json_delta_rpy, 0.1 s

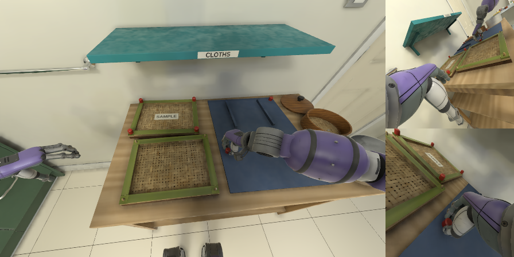R 430 -188 27, 0 0 -100, 97 25 0, 16, tips 15 30 124, 24 62 125, 6 60 125, -10 40 65. L 378 429 88, 23 -26 -94, -62 71 -34, 92, tips 15 7 125, 21 -100 126, 4 -100 125, -12 -101 122. Base. Head -5 50. Camera 153 -7 516, 64 -6 -77, -9 -100 0

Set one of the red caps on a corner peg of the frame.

{"right": {"position": {"x": 0.0, "y": -0.1, "z": 3.6}, "grip": 0.01, "index": {"index_x": -0.4, "index_y": -1.3, "index_z": -0.6}}}
